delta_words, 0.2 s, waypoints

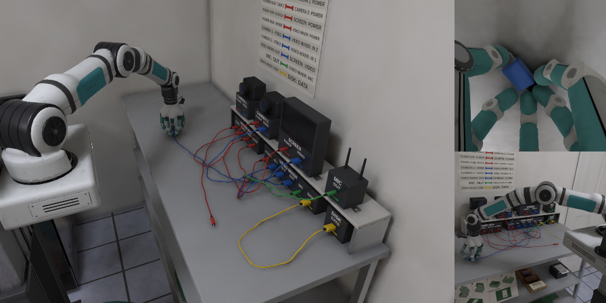R -247 736 1334, 0 100 -1, 23 -1 -97, 28, tips 0 -46 147, 19 -7 147, 7 8 149, -8 8 149, -20 -7 147. Base. Camera 755, 0 53 85, 100 0 0

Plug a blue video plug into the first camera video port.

R down 1 tipaway 0 close 15t500502500i500500500m486495492r515494492l500500500 B500500500
